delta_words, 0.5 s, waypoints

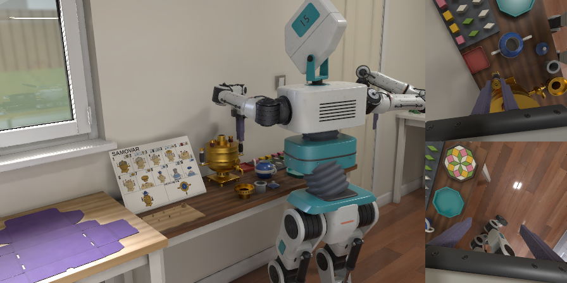R 701 431 1866, 0 100 0, 80 0 -61, 128. L 129 517 2040, 0 100 0, 36 0 -93, 23. Base. Camera 730, -1 25 97, 100 4 0

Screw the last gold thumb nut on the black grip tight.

R right 0 L right 0 cw 59 close 23 B500500500
